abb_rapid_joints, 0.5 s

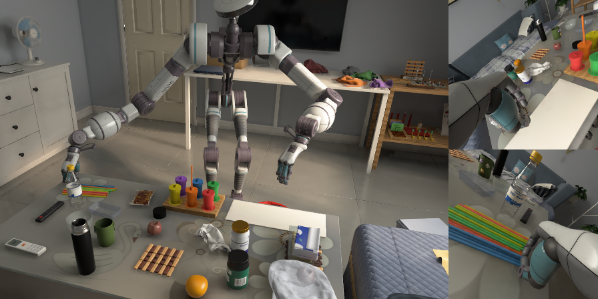R joints 26 39 34 58 65 -46 -45, 489 -858 12, 7 -1 -100, 97 -25 7, 0, tips 24 48 132, 27 70 135, 9 54 85. L joints 75 45 -51 92 62 -55 -6, 799 209 219, 0 0 -100, -77 64 0, 21, tips 21 -37 153, 30 -79 155, 6 -79 155. Torso joints 347. Camera 2145 -167 967, -91 7 -41, 6 100 3
T_ROB_R: MoveAbsJ [25.7,38.8,34.0,58.5,65.4,-45.7,-45.1], vmax, fine, tool0;
T_ROB_R: g_MoveTo 0.0;
T_ROB_R: Set_thumb [24.2,48.3,132.5];
T_ROB_R: Set_index [27.3,69.6,134.7];
T_ROB_R: Set_middle [8.9,53.7,84.6];
T_ROB_L: MoveAbsJ [74.8,44.8,-51.1,91.6,62.1,-54.6,-6.3], vmax, fine, tool0;
T_ROB_L: g_MoveTo 21.2;
T_ROB_L: Set_thumb [21.1,-37.3,152.8];
T_ROB_L: Set_index [30.2,-79.1,154.6];
T_ROB_L: Set_middle [5.6,-78.8,154.5];
Set_torso [347.3];

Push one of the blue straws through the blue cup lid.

T_ROB_R: MoveAbsJ [20.5,39.5,35.8,69.5,61.9,-49.2,-35.1], vmax, fine, tool0;
T_ROB_R: Set_thumb [24.2,49.6,131.8];
T_ROB_R: Set_index [27.2,68.8,134.3];
T_ROB_R: Set_middle [8.8,54.2,83.5];
T_ROB_L: g_MoveTo 21.7;
T_ROB_L: Set_thumb [21.0,-37.0,152.9];
T_ROB_L: Set_index [30.2,-79.3,154.6];
T_ROB_L: Set_middle [5.6,-79.0,154.6];
